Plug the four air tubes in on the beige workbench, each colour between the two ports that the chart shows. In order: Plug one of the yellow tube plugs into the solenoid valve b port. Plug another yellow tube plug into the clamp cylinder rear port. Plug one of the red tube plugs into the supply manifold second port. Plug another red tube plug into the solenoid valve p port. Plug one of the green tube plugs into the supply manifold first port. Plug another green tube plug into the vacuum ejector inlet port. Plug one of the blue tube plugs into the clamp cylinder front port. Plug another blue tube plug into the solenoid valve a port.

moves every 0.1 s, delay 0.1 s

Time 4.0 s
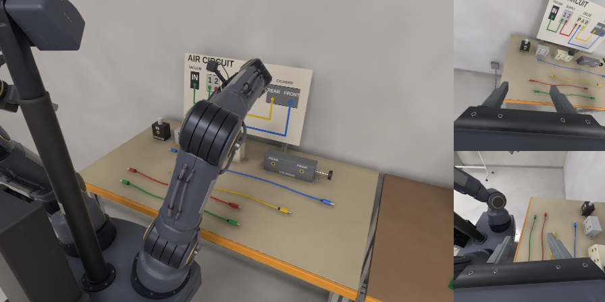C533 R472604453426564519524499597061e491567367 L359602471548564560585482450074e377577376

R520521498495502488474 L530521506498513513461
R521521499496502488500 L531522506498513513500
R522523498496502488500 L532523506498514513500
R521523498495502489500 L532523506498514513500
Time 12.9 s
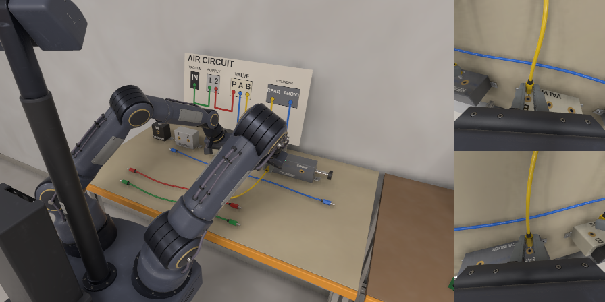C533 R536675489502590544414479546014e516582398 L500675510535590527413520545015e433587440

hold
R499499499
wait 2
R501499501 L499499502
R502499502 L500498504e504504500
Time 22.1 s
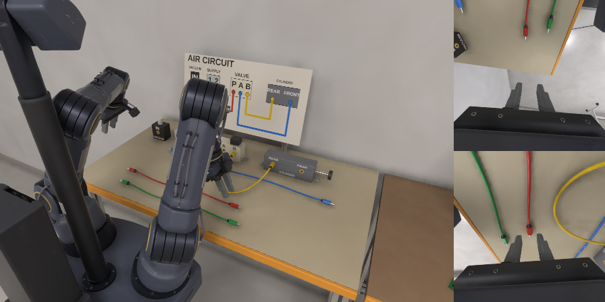C533 R499672450535592482546500589028e486568401 L387632497462588528454509412029e412574402

L471492502500496497500e449481506
L478501500498496496500e447484510
L486509500497496495500e443487514
L493515500497496494500e443491519
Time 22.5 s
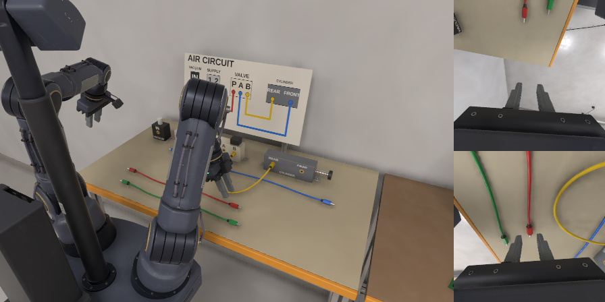C533 R499672450535592482546500589028e486568401 L375629498465590526459511409029e390565406

L499519500496497495500e445495525
L504522501495497496500e448499532
L508524502495498497500e452502538
L511525502495499498500e459505541
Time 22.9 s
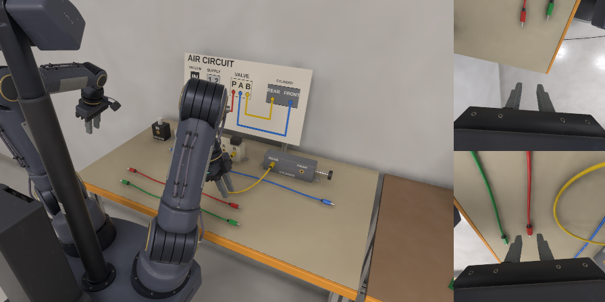C533 R499672450535592482546500589028e486568401 L374637499471594519465508407029e366563416

L515526502495500499500e465508546
L517526502496501501500
L519527502497502502500
L521525502498502502500e488514547
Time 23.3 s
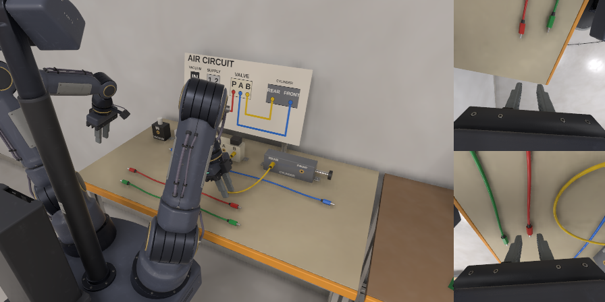C533 R499672450535592482546500589028e486568401 L381650501472595512465501406029e348568441

L523524501499502502500
L524523499500503503500
L523522498501503503500
L523520497501504503500
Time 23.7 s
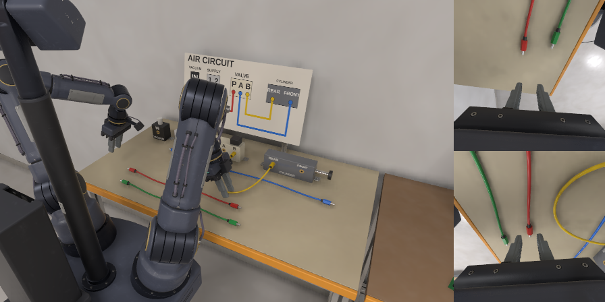C533 R499672450535592482546500589028e486568401 L389659502469594511462498408029e347573456

L522518497502504502500
L519515496502503502500
L517513496502503502500
L515512496
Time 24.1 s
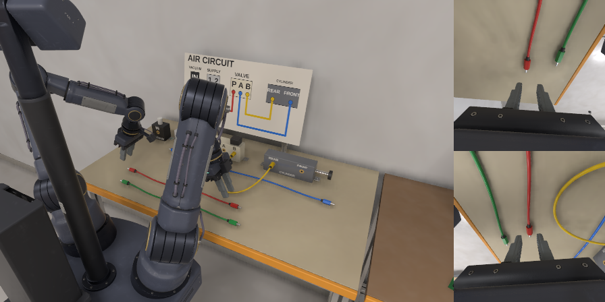C533 R499672450535592482546500589028e486568401 L399667501466593515457499410029e352578470

L512509496501502500500e508509516
L509506496501502500500e506508512
L505503498
hold
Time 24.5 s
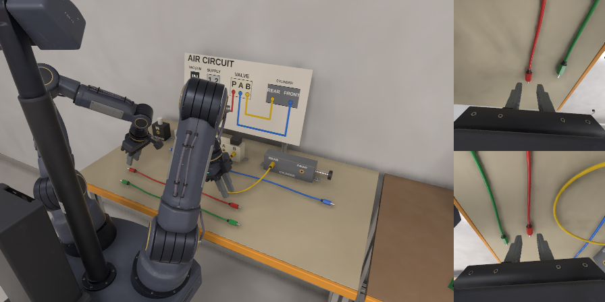C533 R499672450535592482546500589028e486568401 L405672499465592518454500411029e357583477

hold
hold
L500500499
R501501499 L500501499
R502505498 L499504500
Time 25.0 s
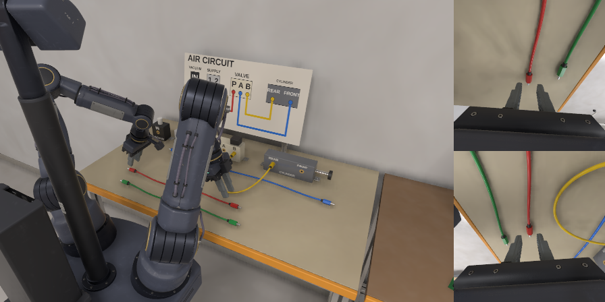C533 R499672450535592482546500589028e486568401 L405672499465592518454500411029e357583477

R504509497 L497509501
R506514496500501500500 L496514501
R507517496 L495517502
R507518495 L494517502
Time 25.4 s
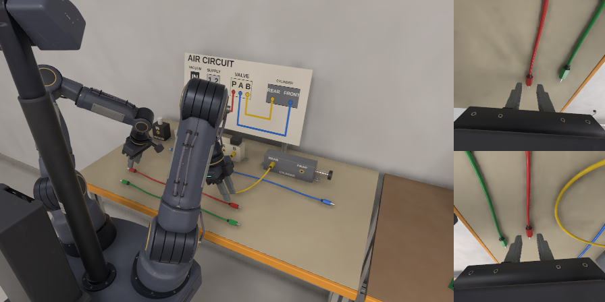C533 R500676450535592482546500589028e486568403 L404676500465592518454500411029e357584479

R506515496 L494514502
R504512496 L495511501
R502507497 L497507500
R501503498
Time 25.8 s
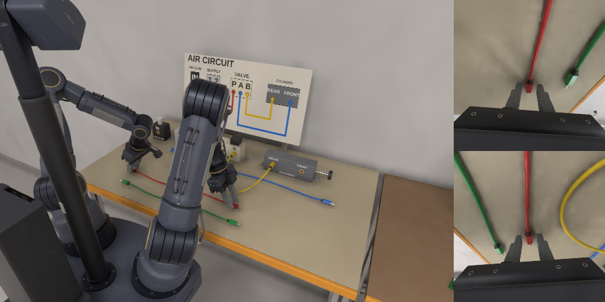C533 R503683448535592481547500588028e487570407 L402683501465592518454500411029e357586481

hold
L500500499
R500499499500500500472 L500500499500500500472
hold
hold
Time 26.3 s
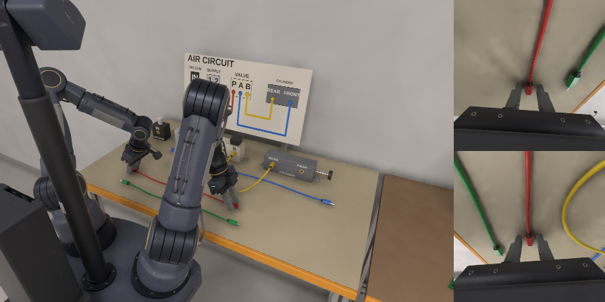C533 R503683448535592481547500589028e487570408 L401684501465592518454500411029e357587482

hold
hold
hold
hold
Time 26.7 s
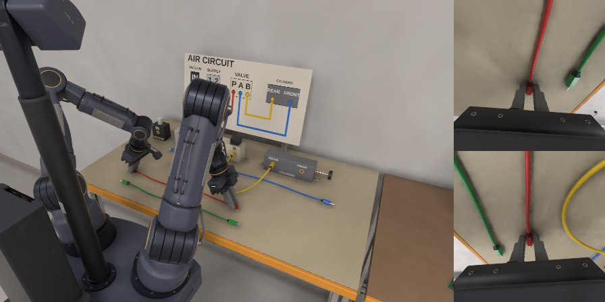C533 R503683448535592481547500589014e487570408 L401684501465592518454500411015e357587482

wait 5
R501500499 L501499499
hold
hold
R500499499 L500498499
R500494499501499500500 L500493499501501500500e497500499
R500487499501497500500 L500487499501503500500
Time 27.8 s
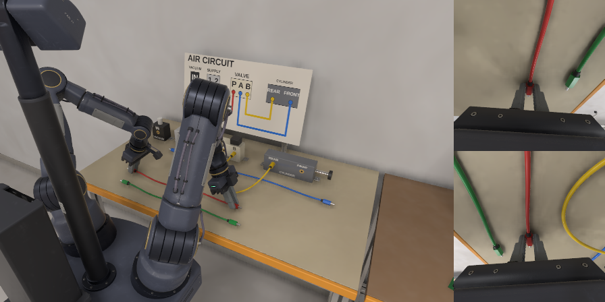C533 R504683448535592481546500589014e487570407 L402683501465592518454500411015e357587482

R498478500501493499500 L500480499501507500500
R496473503502490499500 L500474501502510499500
R495473506503486499500 L501473503503513498500
R494476508503484499500 L502476504503516498500
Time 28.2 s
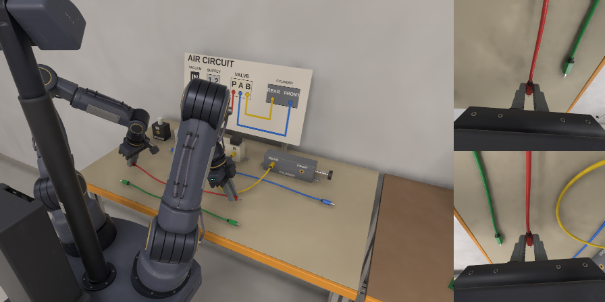C533 R503674449537592488536497593014e487568399 L402674502469592524444503417015e354582476

R492482512503482499500 L503482506502518498500
R492488514503482499500 L504488507502518497500
R491494516504482499500 L507493508502518497500
R490497518504481500500 L509497509503519497500e492499492
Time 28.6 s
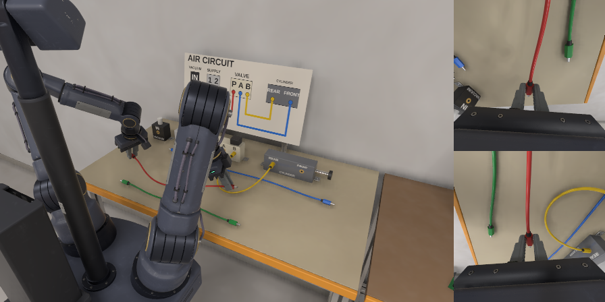C533 R499667455540592503510493599014e487566392 L403667505480592534425507435015e350577466

R490498521504481500500 L512499510502519496500
R489499524504481501500 L513499510502519496500
R488499526504481501500 L516499511502519496500
R488500527504482501500 L518499511502518496500
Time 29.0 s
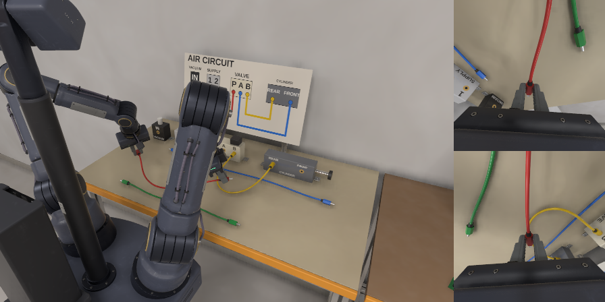C533 R494666466536591521478487597014e487566393 L410667510497591541408514462015e346577463

R487500530504481501500 L521499512501518496500
R486499532504481502500 L523500513501519496500
R485499534504482502500 L525500514501519496500e495515520
R485499536504482502500 L527499514500518496500e495518523
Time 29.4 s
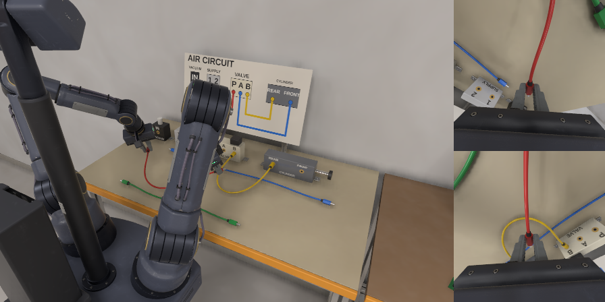C533 R489667478527590533456482588014e487567397 L418667515512590541403519486015e345579467

R484499539504481502500 L529499515500519496500e498521526
R485499541504481503500 L532499515500519496500e501523528
R484500543504481503500 L534500516500519496500e504527531
R484503545503482503500 L535502518499519496500
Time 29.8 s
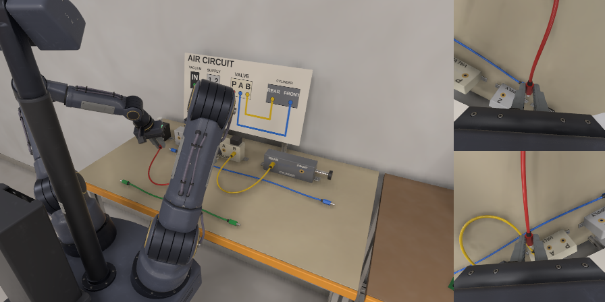C533 R482667496513589543434476571014e489570405 L431667522527589535404524513015e344588477

R486507543503483503500 L533506518499517496500
R489511540503483503500 L531510518500516496500
R494513532502486502500 L525513516500513497500
R498513525502490502500 L519513514499511498500
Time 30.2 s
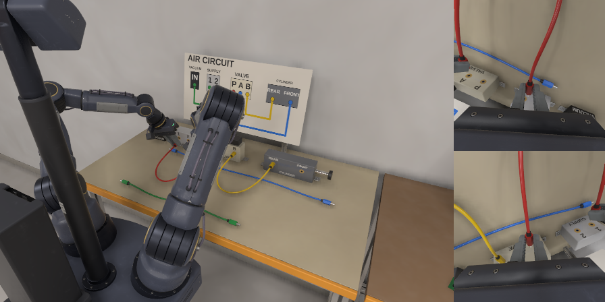C533 R477671514498588548419471551014e495579419 L445671531540588525412529537015e348601491

R501509515501494502500 L511509510500506499500
R502505508501496501500 L506505506500503499500
R502502503 L502502503
L500500500
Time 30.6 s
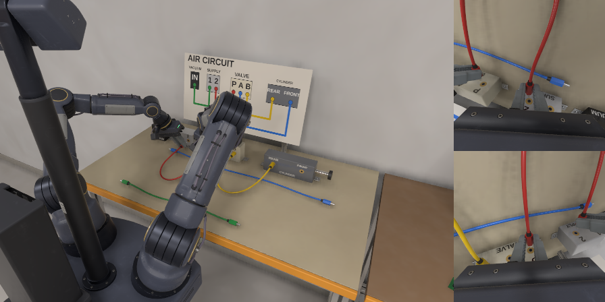C533 R477675521493587548416468544014e500586426 L449675535543588521416531544015e351609497

hold
hold
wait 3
R501499501 L501499501e500506503
R502499502 L501499504
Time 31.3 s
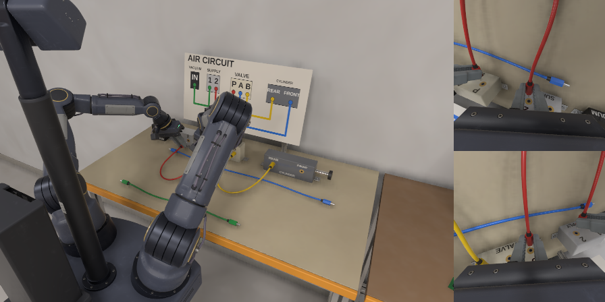C533 R477675521493587548416469544014e500586426 L449675535543588521416531544015e351609497

R503500503 L501499505
R503500503 L501499504
R502499503 L501499504
R502499503 L502499504
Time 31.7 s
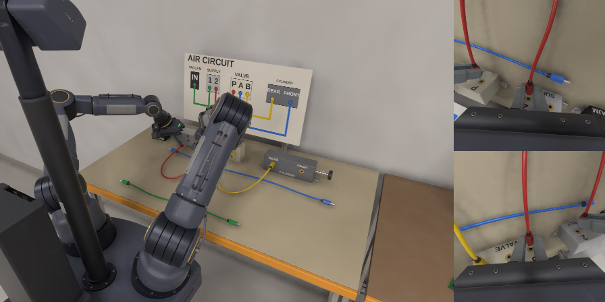C533 R478675523493587548416469544014e500587427 L450675538543588521416531544015e352611498

R502499504 L503499504
R502500504 L503499503
R503499503 L502499503
R503499504 L502499503
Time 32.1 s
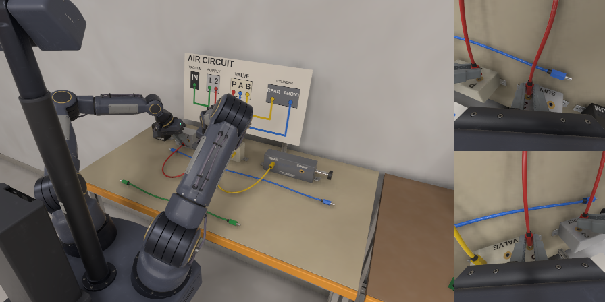C533 R479675525493587548416469544014e500588428 L451675540543588521416531544015e353612499

R503499505 L503499504
R503499505 L503499505
R504499506 L504499506
R504499506 L503499506
